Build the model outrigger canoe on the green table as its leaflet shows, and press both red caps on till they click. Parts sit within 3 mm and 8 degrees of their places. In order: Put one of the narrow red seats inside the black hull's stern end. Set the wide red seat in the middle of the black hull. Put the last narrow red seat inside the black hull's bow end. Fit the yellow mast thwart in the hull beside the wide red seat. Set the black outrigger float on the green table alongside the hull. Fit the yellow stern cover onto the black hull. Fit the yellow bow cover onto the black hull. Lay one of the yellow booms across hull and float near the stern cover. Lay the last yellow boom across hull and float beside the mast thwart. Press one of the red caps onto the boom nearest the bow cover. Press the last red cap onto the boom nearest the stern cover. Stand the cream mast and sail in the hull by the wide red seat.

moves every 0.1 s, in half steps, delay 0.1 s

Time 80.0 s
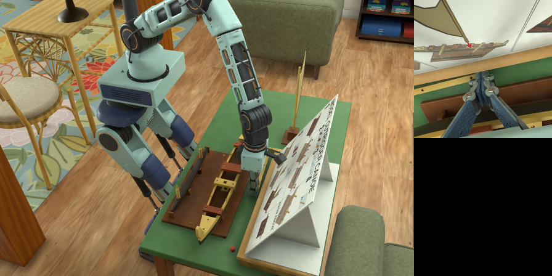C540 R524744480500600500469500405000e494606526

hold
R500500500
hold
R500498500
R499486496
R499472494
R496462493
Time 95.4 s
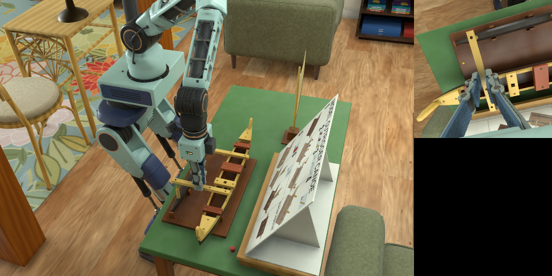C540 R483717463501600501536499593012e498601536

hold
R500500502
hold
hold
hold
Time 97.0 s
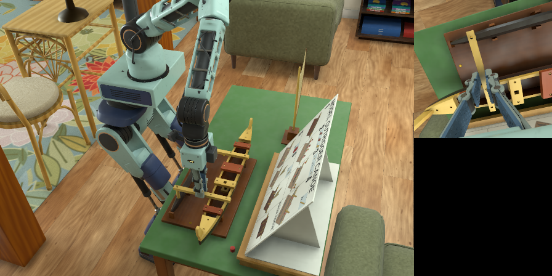C540 R484724464501600500535499594012e499605534

hold
hold
hold
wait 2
R500488500
R501474498500496500500
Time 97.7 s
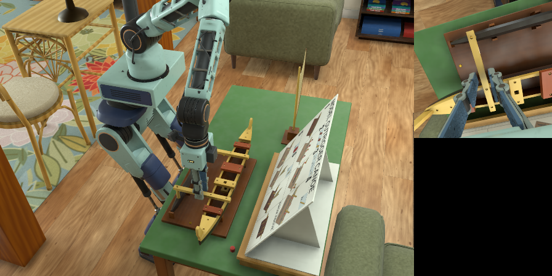C540 R484724464501600500535499594024e499605534

R504464493500480500500
R508460484500460500500
R514458474500442500500
R521460468500430500500
R522468464500424500500
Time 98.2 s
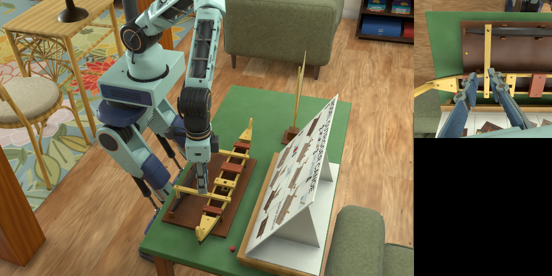C540 R486714459501600500502500600024e496600535

R521478460500422500504e484502475
R521488460500422500500e487510472
R522496462500424500507
R522500462500422500500
R520504464500424500509
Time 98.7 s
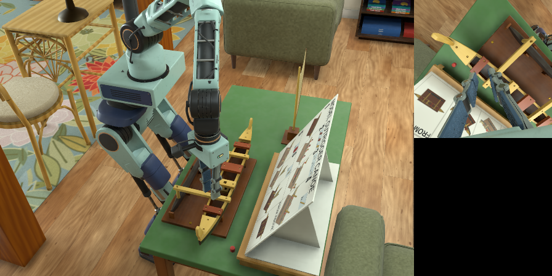C540 R492709449501600500434500576025e491600528

R520508464500422498500
R520510464500422498500
R518512465500422500500
R519516467500424500503
R519520467500424498500
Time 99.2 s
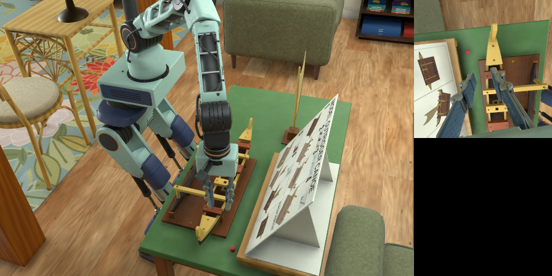C540 R498712439500600501401500512035e486605519

R517524469500422498500
R518528471498422500500
R518532471498422500500e495538472
R516538473500422498500e495540472
R513546476500424500500e491540471
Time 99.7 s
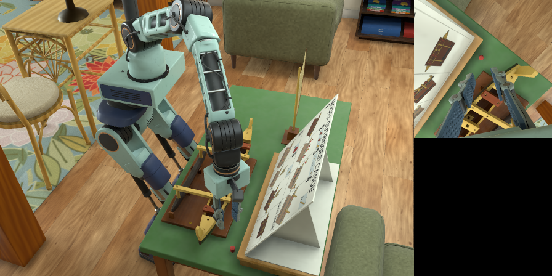C540 R502719431500600501418501443036e483614510

R510550483500430500500e490538476
R507552488500440498500
R502544493498458499500
R500532498498478500500
R500516502500490500500
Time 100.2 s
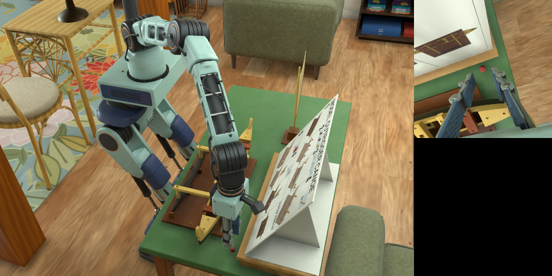C540 R504732427501600500459501409036e481625503

hold
hold
hold
R500510500
R500522500498500499500
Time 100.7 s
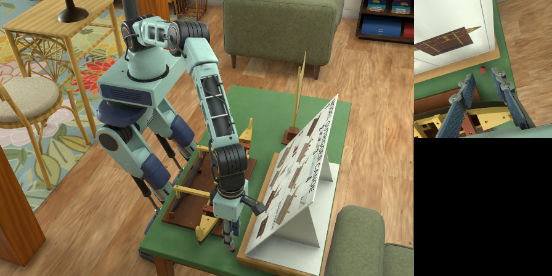C540 R504733428501600501461501408036e481626503

R500534500
R500538500
R502534500
R500526500
R500514500
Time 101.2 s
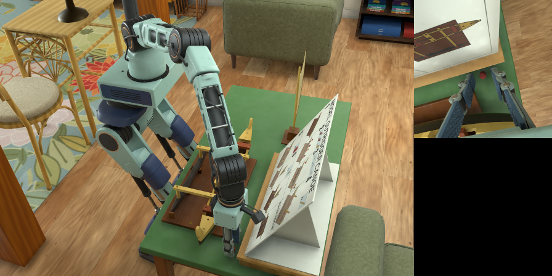C540 R505742428501600500461500408036e481630502

hold
hold
R500498500498500500464
hold
R500500500500500500500
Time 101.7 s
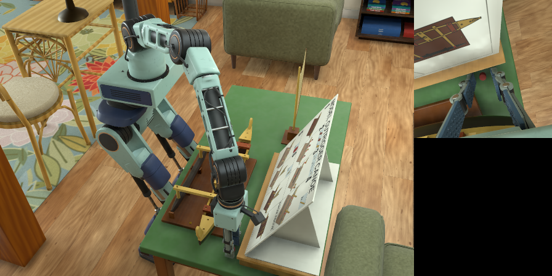C540 R504743428501600499461499408030e482631501

hold
hold
hold
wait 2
R500486500
R499468502500498500500
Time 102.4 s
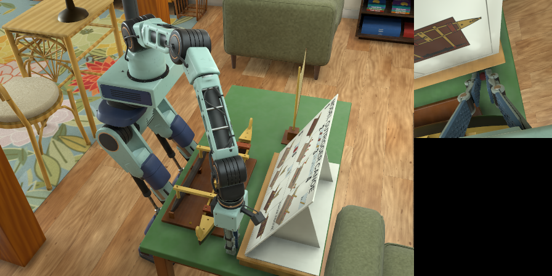C540 R504743428501600499461500408013e482630502

R493444506500496500500
R489428513500492500500
R480408521500486500500
R473394531502482501500
R460392547502480501500
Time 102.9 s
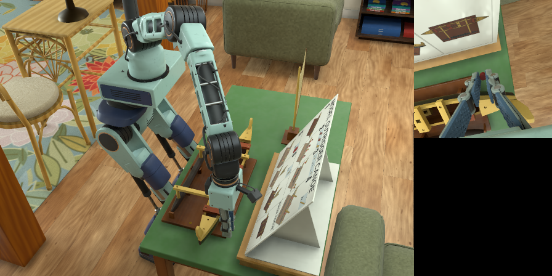C540 R501724431502600498469499405013e479617506

R449404560502480501500
R437422573502480501500e466406564
R428444584503480503500
R421470591503484503500
R418492594502488501500
